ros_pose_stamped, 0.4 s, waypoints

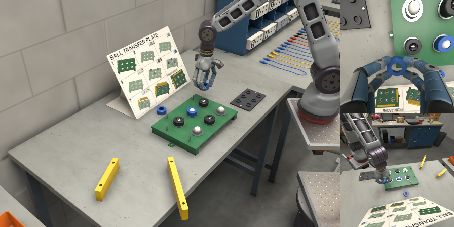R 808 -56 107, 0 0 -100, 63 77 0, 24, tips 20 -20 145, 18 19 145, -18 19 145, -18 -20 145. Base. Camera 926 1269 892, 2 -81 -58, -100 -3 1
pose: {position: {x: 0.8082, y: -0.0559, z: 0.1069}, orientation: {x: -0.336, y: -0.942, z: 0.001, w: 0.001}}
gripper: {position: 0.0238}
thumb: {thumb_x: 0.0195, thumb_y: -0.0205, thumb_z: 0.1449}
index: {index_x: 0.0184, index_y: 0.0194, index_z: 0.1451}
middle: {middle_x: -0.0184, middle_y: 0.0190, middle_z: 0.1449}
ring: {ring_x: -0.0184, ring_y: -0.0205, ring_z: 0.1452}
base: {forward: 0.0000, left: 0.0000, turn_left: 0.000}

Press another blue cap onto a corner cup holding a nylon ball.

pose: {position: {x: 0.7572, y: 0.0246, z: 0.1022}, orientation: {x: -0.325, y: -0.946, z: 0.000, w: 0.005}}
gripper: {position: 0.0094}
thumb: {thumb_x: 0.0186, thumb_y: 0.0000, thumb_z: 0.1360}
index: {index_x: 0.0184, index_y: -0.0114, index_z: 0.1296}
middle: {middle_x: -0.0184, middle_y: -0.0101, middle_z: 0.1312}
ring: {ring_x: -0.0184, ring_y: 0.0110, ring_z: 0.1297}
base: {forward: 0.0001, left: 0.0001, turn_left: 0.000}
